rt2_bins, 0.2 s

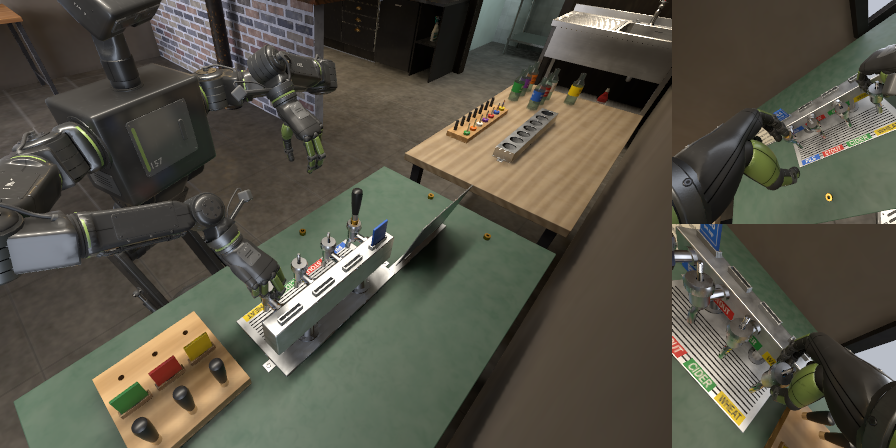R 476 -125 968, -1 1 -100, 100 7 -1, 34, tips 15 23 124, 24 72 125, 7 72 125, -9 40 63, -20 39 56. L 414 123 1139, 0 0 -100, -99 13 0, 51, tips 15 -14 124, 24 -80 126, 6 -79 125, -10 -40 66, -21 -39 60. Base. Camera 817 -447 1590, -34 64 -69, 87 49 3

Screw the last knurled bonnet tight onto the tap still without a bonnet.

0 128 128 128 127 127 43 204 128 130 128 128 127 128 128 128 128 128 128 127 128 128 127 128 128 128 128 128 128 121 128 128 128 128 128 128 128 128 128 128 128 128 128 128 128 128 128 128
